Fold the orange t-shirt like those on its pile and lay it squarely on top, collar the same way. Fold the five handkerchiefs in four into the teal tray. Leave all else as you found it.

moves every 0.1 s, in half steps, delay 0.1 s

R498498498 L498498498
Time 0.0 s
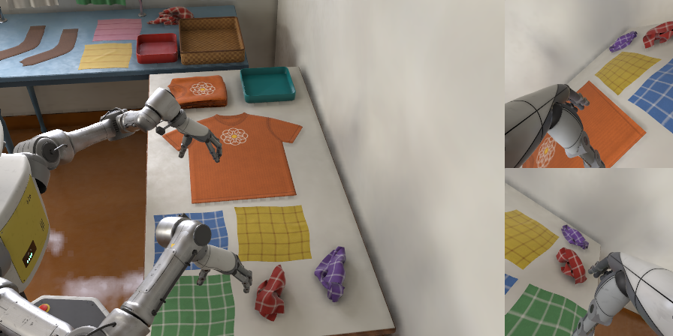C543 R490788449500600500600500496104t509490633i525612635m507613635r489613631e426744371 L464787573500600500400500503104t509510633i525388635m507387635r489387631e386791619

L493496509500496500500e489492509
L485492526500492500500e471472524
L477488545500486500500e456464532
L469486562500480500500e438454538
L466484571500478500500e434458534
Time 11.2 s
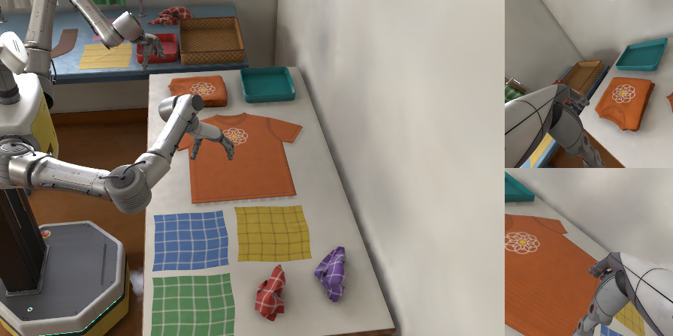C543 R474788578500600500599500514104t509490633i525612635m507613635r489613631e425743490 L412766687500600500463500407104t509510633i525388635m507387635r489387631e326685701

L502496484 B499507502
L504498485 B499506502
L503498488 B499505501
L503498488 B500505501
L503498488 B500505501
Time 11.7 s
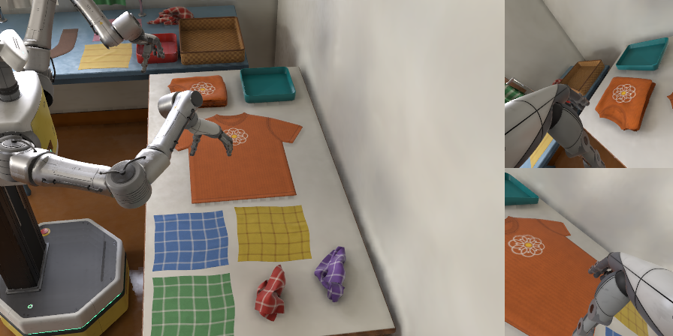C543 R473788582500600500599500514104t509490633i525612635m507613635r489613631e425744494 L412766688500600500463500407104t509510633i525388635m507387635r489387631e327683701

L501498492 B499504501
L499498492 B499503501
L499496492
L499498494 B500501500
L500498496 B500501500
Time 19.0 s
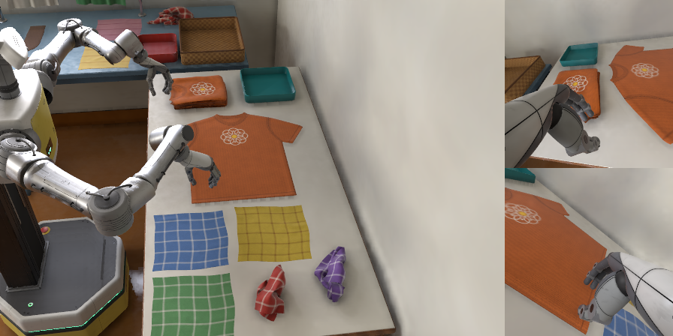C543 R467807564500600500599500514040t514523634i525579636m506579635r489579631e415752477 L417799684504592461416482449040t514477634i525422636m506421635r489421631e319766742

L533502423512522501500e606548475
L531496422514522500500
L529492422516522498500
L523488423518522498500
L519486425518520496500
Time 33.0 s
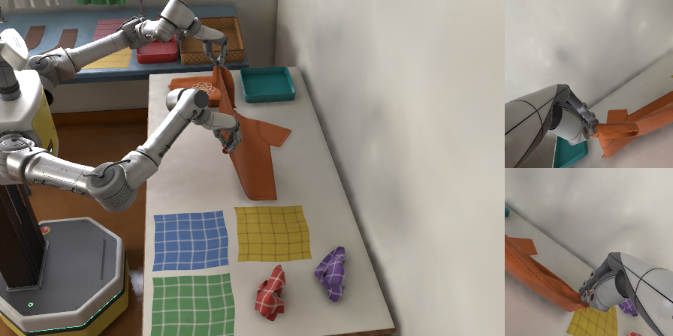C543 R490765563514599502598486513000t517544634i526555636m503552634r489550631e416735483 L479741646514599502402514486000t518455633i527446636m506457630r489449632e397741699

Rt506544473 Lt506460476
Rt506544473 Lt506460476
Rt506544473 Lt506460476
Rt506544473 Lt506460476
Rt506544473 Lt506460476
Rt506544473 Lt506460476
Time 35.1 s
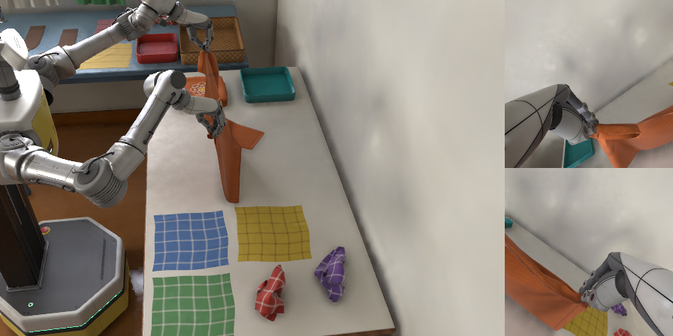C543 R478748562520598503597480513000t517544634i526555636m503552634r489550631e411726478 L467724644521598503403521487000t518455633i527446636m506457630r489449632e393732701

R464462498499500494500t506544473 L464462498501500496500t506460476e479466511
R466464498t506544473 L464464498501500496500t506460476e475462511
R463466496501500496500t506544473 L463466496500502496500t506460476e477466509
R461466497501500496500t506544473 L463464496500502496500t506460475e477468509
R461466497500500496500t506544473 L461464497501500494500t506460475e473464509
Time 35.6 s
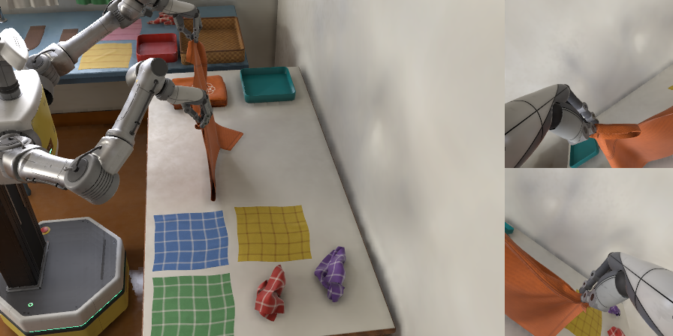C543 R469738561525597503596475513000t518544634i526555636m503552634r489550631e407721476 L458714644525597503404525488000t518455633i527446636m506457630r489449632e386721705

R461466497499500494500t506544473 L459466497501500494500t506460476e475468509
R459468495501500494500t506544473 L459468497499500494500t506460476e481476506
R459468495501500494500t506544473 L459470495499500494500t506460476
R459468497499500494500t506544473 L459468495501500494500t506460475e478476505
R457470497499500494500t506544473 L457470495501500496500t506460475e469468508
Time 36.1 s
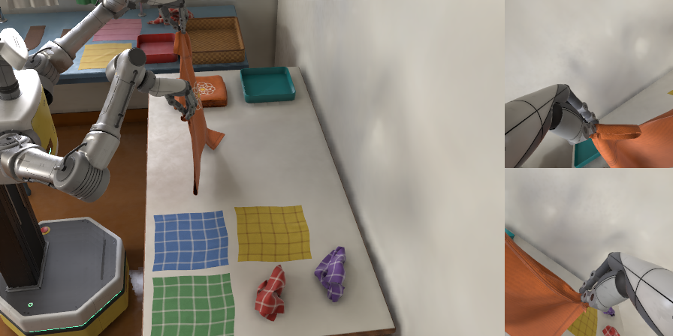C543 R457729559531595504594469513000t518544634i526555636m503552634r489550631e402716473 L446705642531595504406532488000t518454633i527446636m506457630r489449632e378711708

R457470495501500494500t506544473 L455470497499500494500t506460475e471470508
R457470495501500494500t506544473 L455470495499500494500t506460476e479480507
R455472495500500496500t506544473 L457470495501500494500t506460476e476476505
R455474495500500496500t506544473 L457472495501500494500t506460476e466470506
R455474495501500494500t506544473 L453472496501500494500t506460475e466474506
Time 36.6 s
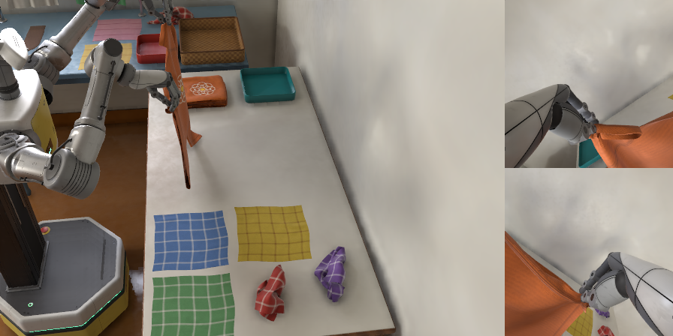C543 R446721558536593504592463513000t518544634i526555636m503552634r489550631e398711470 L435697641537593505408537488000t518454633i527445636m506457630r489449632e369703710

R453472496501500494500t506544473 L451474496501500494500t506460475e474482505
R453474494501500494500t506544473 L453474496500500496500t506460475
R459480495t506544473 L461478497500500496500t506460475
R469484498500500496500t506543473 L469484498t506460476e480486502
R482490498t506543473 L482492498500500498500t506460476e482488502
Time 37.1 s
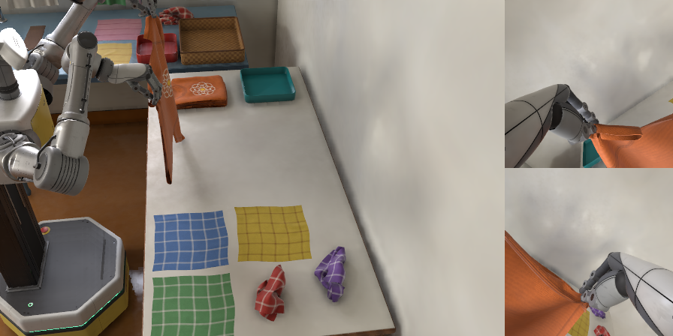C543 R436715557541591505590458512000t518544634i526555636m503552634r489550631e394708469 L425691640541591505410542488000t518454633i527445636m506457630r489449632e364699711

Rt506543473 Lt506460475
Rt506543473 Lt506460475
Rt506543473 Lt506460475
Rt506543473 Lt506460475
Rt506543473 Lt506460475
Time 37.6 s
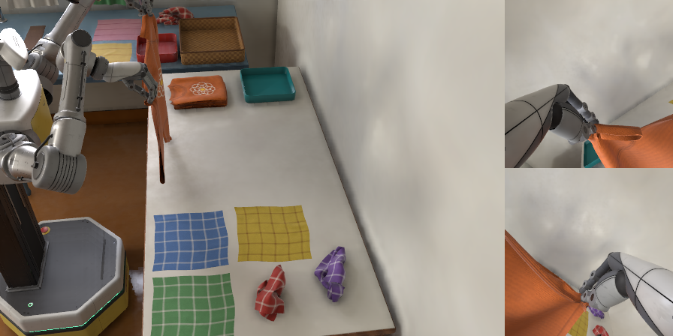C543 R434714556542591505590458512000t518545634i526555636m503552634r489550631e393708469 L423690640542591505410542488000t518454633i527445636m506457630r489449632e361698711

Rt506543473 Lt506460475
Rt506543473 L496498500t506460475
Rt506543473 Lt506460475
Rt506543473 Lt506460475
Rt506543473 Lt506460475
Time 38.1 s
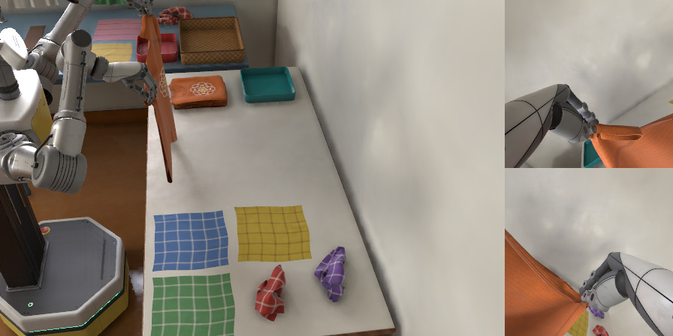C543 R434714556542591505590458512000t518545634i526555636m503552634r489550631e393708469 L423690640542591505410542488000t518454633i527445636m506457630r489449632e361698711

Rt506543473 Lt506460475
Rt506543473 Lt506460475
Rt506543473 Lt506460475
Rt506543473 Lt506460475
Rt506543473 Lt506460475
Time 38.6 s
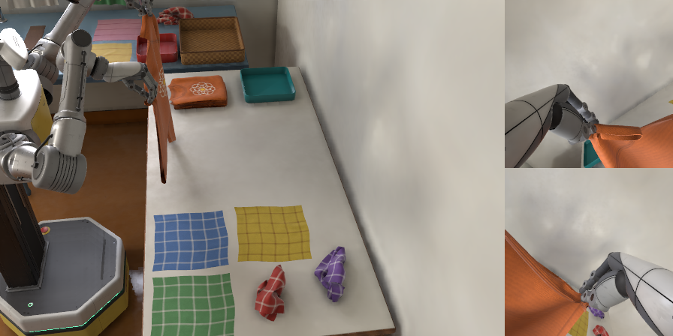C543 R434714556542591505590458512000t518545634i526555636m503552634r489550631e393708469 L423690640542591505410542488000t518454633i527445636m506457630r489449632e361698711

Rt506543473 Lt506460475
Rt506543473 Lt506460475
Rt506543473 Lt506460475
Rt506543473 Lt506460475
Rt506543473 Lt506460475
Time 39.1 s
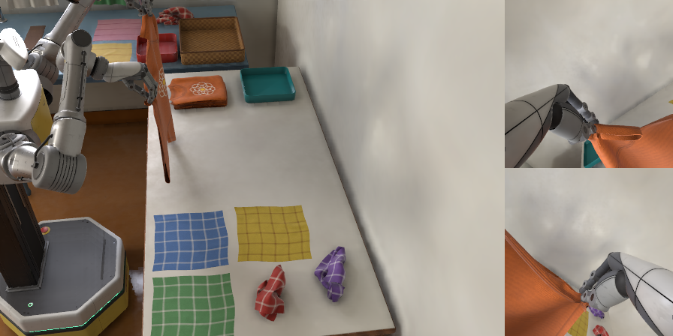C543 R434714556542591505590458512000t518545634i526555636m503552634r489550631e393708469 L423690640542591505410542488000t518454633i527445636m506457630r489449632e361698711

Rt506543473 Lt506460475
Rt506543473 Lt506460475
Rt506543473 Lt506460475
Rt506543473 Lt506460475
Rt506543473 Lt506460475
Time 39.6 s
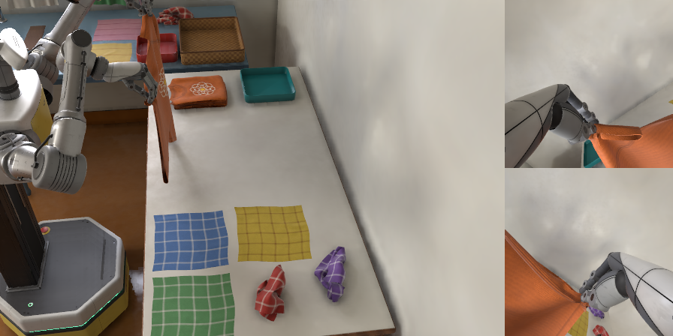C543 R434714556542591505590458512000t518545634i526555636m503552634r489550631e393708469 L423690640542591505410542488000t518454633i527445636m506457630r489449632e361698711

Rt506543473 Lt506460475
Rt506543473 Lt506460475
Rt506543473 Lt506460475
Rt506543473 Lt506460475
Rt506543473 Lt506460475
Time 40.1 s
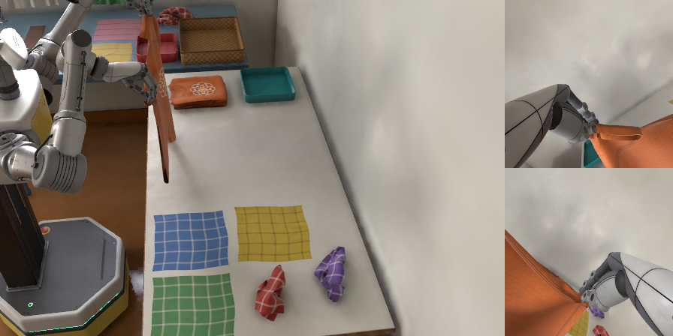C543 R434714556542591505590458512000t518545634i526555636m503552634r489550631e393708469 L423690640542591505410542488000t518454633i527445636m506457630r489449632e361698711

Rt506543473 Lt506460475
Rt506543473 Lt506460475
Rt506543473 Lt506460475
Rt506543473 Lt506460475
Rt506543473 Lt506460475
Rt506543473 Lt506460475
Rt506543473 Lt506460475
R502498502t506543473 L502498500t506460475
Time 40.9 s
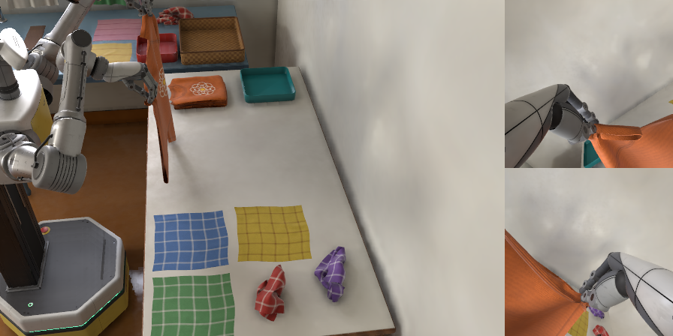C543 R434714556542591505590458512000t518545634i526555636m503552634r489550631e393708469 L423690640542591505410542488000t518454633i527445636m506457630r489449632e361698711

R512498503t506543473 L512498503t506460475
R527500503t506543473 L525500505t506460475
R539502505t506543473 L537502506t506460476
R543502507t506543473 L545502505t506460476
R543504507502500500500t506543473 L545504505t506460475
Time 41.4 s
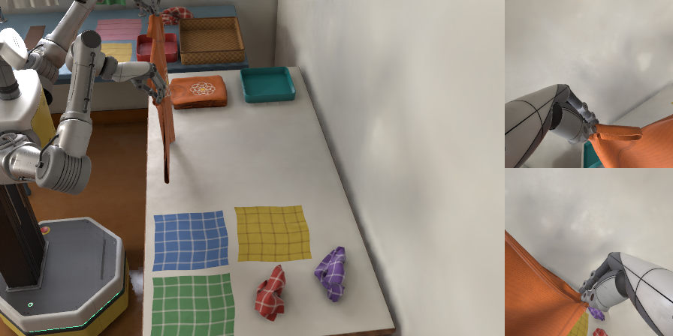C543 R441715557542591505590458512000t518545634i526555636m503552634r489550631e395709470 L430691641542591505410542488000t518454633i527445636m506457630r489449632e364699711

R543504505t506543473 L541504505t506460475
R541506505t506543473 L539504505t506460475
R539508505500500500500t506543473 L537508506502500500500t506460475
R535510506t506543473 L537512506t506460475
R535514506500500500500t506543473 L535516506500500500500t506460475
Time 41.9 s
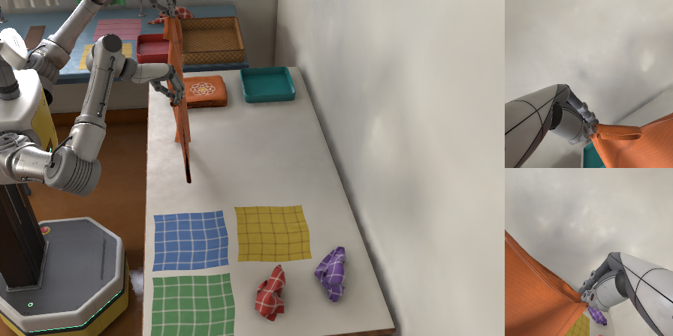C543 R453717559541591505590459512000t518545634i526555636m503552634r489550631e399712472 L442693642541591506410541488000t518454633i527445636m506457630r489449632e369702709

R535520504t506543473 L533518506t506460475
R533524504500500500500t506543473 L533524506t506460475
R531526504t506543473 L533528504498500500500t506460475e512518503
R531530506500500500500t506543473 L531532504t506460475e510516503
R531532506500500502500t506543473 L529532505500500500500t506460475
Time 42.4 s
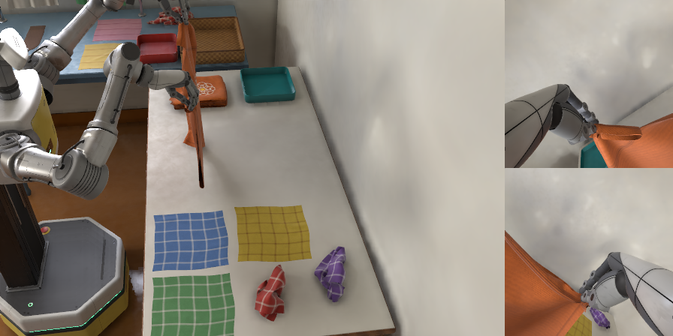C543 R464725561540592505591460512000t518545634i526555636m503552634r489550631e404716474 L453701644540592506409540488000t518454633i527445636m506457630r489449632e373707709

R531536504t506543473 L529534505t506460475
R531538502t506543473 L531538504500500500500t506460475
R531538504500500500500t506543473 L531538504500500502500t506460475
R529538505t506543473 L529538505t506460475
R529538505500500500500t506543473 L527540505498500500500t506460475
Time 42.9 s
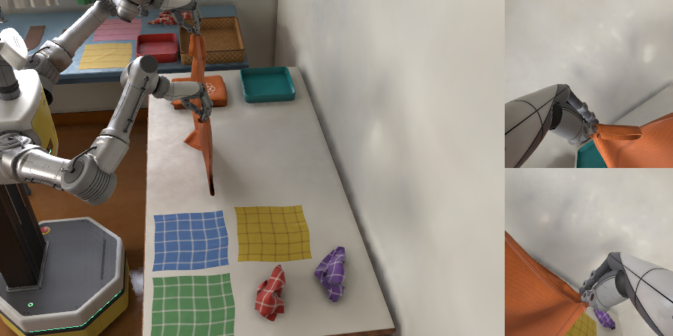C543 R472734562538592505591461512000t518545634i526555636m503552634r489550631e406721475 L461710645539592506409539488000t518454633i527445636m506457630r489449632e377711709

R529540505t506543473 L529540505498500500500t506460475
R529538505500500500500t506543473 L529538505t506460475
R529538505500500502500t506543473 L529536505500500500500t506460475
R529536505t506543473 L529536505t506460475
R529534505t506543473 L529534505500500502500t506460475
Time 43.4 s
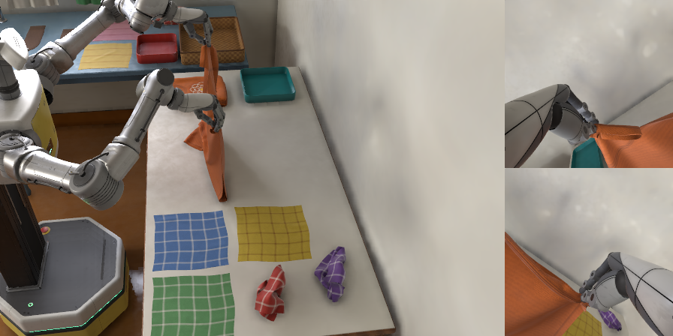C543 R481746563537593505592463512000t518545634i526555636m503552634r489550631e410726476 L470721646538592505408538488000t518454633i527445636m506457630r489449632e380718709

R529532505500500500500t506543473 L529534505t506460475
R531532504500500502500t506543473 L529532505t506460475e512518497
R531532504t506543473 L529532505498500500500t506460475
R529532505t506543473 L531532506t506460475
R529532505500500500500t506543473 L531532504500500502500t506460475
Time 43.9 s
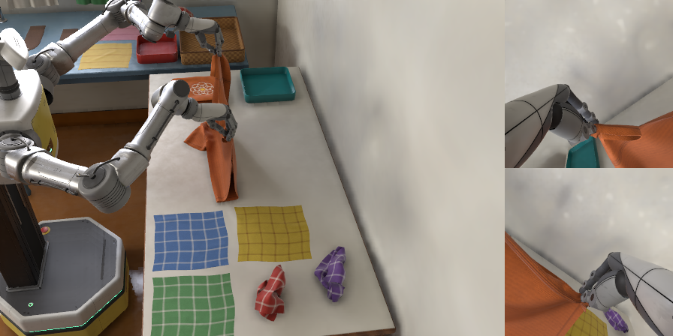C543 R491756564535593505593464512000t518545634i526555636m503552634r489550631e414733479 L479732647536593505408536488000t518454633i527445636m506457630r489449632e385724708

R529532503t506543473 L529534505t506460475
R529532503500500502500t506543473 L529534505t506460475
R529534505t506543473 L529532505498500500500t506460475
R531532504t506543473 L529532505t506460475
R529532505500500500500t506543473 L529532505500500500500t506460475
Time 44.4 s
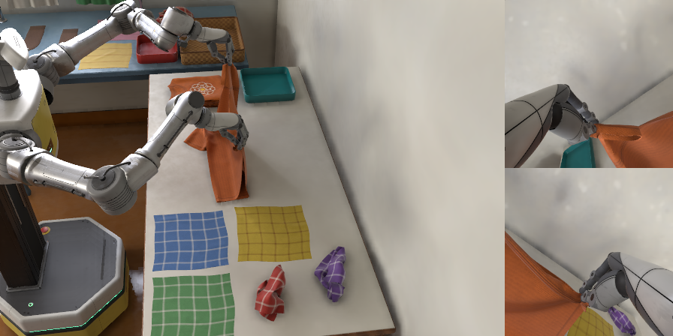C543 R499765565534594505593466512000t518545634i526555636m503552634r489550631e417737482 L487741648534594505407534488000t518454633i527445636m506457630r489449632e388729707

R529534505t506543473 L529532503t506460475
R529534505500500500500t506543473 L529534505500500502500t506460475
R529532505500500502500t506543473 L529536507t506460475
R529532503t506543473 L527534505t506460475e513514488
R527534505t506543473 L527532505498500500500t506460475e513516488
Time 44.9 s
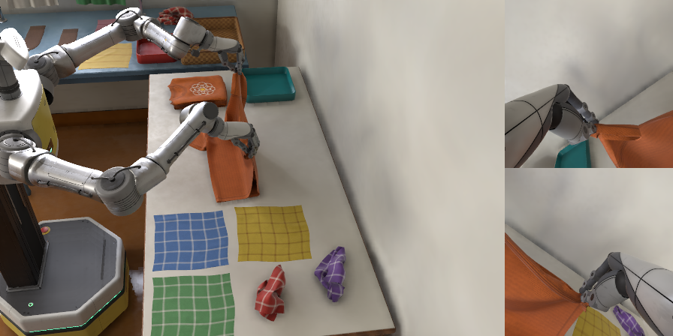C543 R507775566532595505594468513000t518545634i526555636m503552634r489550631e420742486 L496751650532594505406533488000t518454633i527445636m506457630r489449632e392735704

R527534505500500500500t506543473 L527532503t506460475
R529534505t506543473 L529534503500500500500t506460475
R529534505500500500500t506543473 L529534505500500500500t506460475
R527530503t506543473 L525530505t506460475
R520524502500500500500t506543473 L519526504500500500500t506460475
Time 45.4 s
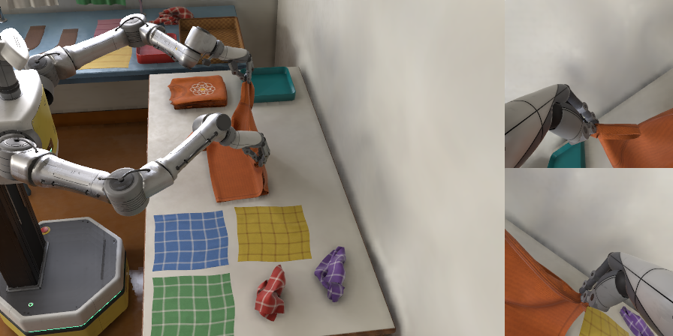C543 R516785568531595504594469513000t518545634i526555636m503552634r489550631e423748491 L504761651531595504406531488000t518454633i527445636m506457630r489449632e395739701

R512516501t506543473 L512516503t506460475
R504506501500500500500t506543473 L504506500500500500500t506460475
Rt506543473 Lt506460475
R496496500t506543473 Lt506460475
Rt506543473 Lt506460475
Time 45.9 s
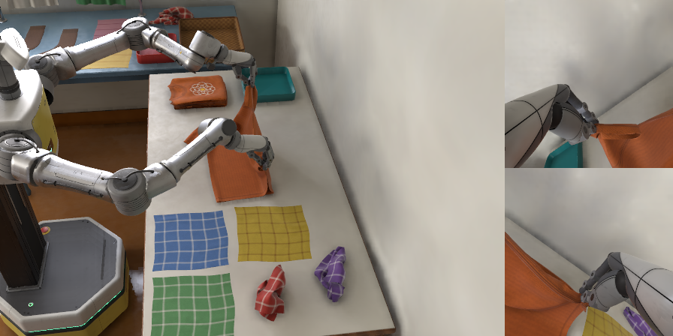C543 R518788568530595504594469513000t518545634i526555636m503552634r489550631e424750494 L507764651531595504406531488000t518454633i527445636m506457630r489449632e397742699

Rt506543473 Lt506460475
Rt506543473 Lt506460475
Rt506543473 Lt506460475
R502502502t506543473 L502502502t506460475
R508508503t506543473 L511508505500500498500t506460475
R517516504500500498500t506543473 L521516507t506460475
